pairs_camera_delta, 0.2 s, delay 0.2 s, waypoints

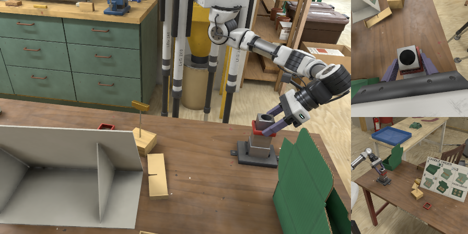R 272 26 846, -68 55 48, 13 -56 82, 58. Base. Camera 609, 5 -83 -56

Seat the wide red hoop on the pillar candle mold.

position x=-1 y=+23 z=+16 rotation rx=+0.0 ry=-0.1 rz=-0.3 grip=-10
